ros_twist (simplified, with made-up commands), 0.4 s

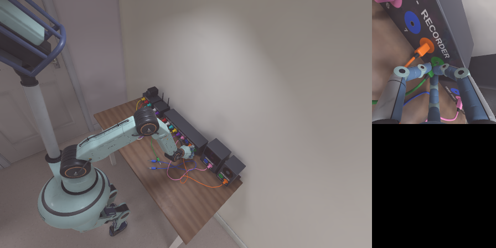R 622 -192 858, 83 -2 -56, 26 -87 41, 7, tips 0 -14 145, 5 3 142, -12 7 145. Base. Camera -31 -554 1889, 56 41 -72, 72 -67 18

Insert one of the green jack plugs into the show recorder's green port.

twist: {linear: {x: 0.037, y: 0.000, z: -0.001}, angular: {x: 0.00, y: 0.00, z: 0.00}}
gripper: {position: 0.000}
thumb: {thumb_x: 0.000, thumb_y: 0.017, thumb_z: -0.011}
index: {index_x: -0.022, index_y: -0.014, index_z: -0.018}
middle: {middle_x: 0.022, middle_y: -0.011, middle_z: -0.019}
cmd_vel: {linear: {x: 0.000, y: 0.000}, angular: {z: 0.000}}
